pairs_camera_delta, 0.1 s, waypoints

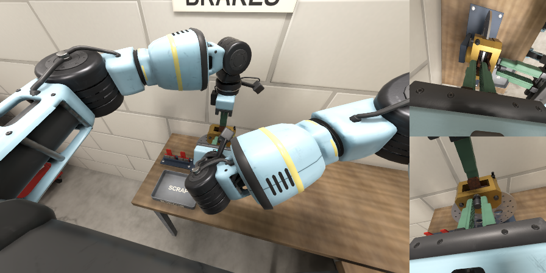R 50 15 448, 21 -40 89, 98 15 -16, 14. L 64 -42 471, -1 72 70, -23 68 -70, 9. Base. Head 13 44. Camera 535, 0 -72 -69

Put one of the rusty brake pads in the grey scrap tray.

R: position x=+0 y=+0 z=-1 grip=-14 | L: position x=-1 y=+1 z=+2 rotation rx=-0.6 ry=+0.0 rz=-0.6 grip=+1 | base forward=+0 left=+0 turn_left=+0.0 | head pan=-0.7 tilt=+0.0
